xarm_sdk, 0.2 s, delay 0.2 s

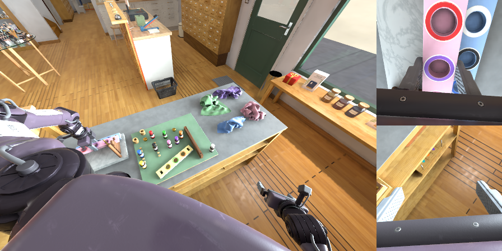R 369 -259 193, 64 0 -77, 1 -100 0, 110. L 225 715 96, 0 0 -100, 65 76 0, 46. Base. Camera 120 33 792, 56 25 -79, 41 -91 0
right.set_servo_cartesian([369.3, -259.4, 193.0, 179.7, -40.0, 0.5])
right.set_gripper_position(850)
left.set_servo_cartesian([225.2, 714.8, 96.0, -180.0, 0.3, 139.4])
left.set_gripper_position(357)
base.move(0.0, 0.0, 0.0)

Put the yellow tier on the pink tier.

right.set_servo_cartesian([369.4, -259.3, 193.3, 179.7, -40.0, 0.5])
left.set_servo_cartesian([224.8, 715.0, 98.2, -179.9, 0.3, 139.5])
left.set_gripper_position(450)
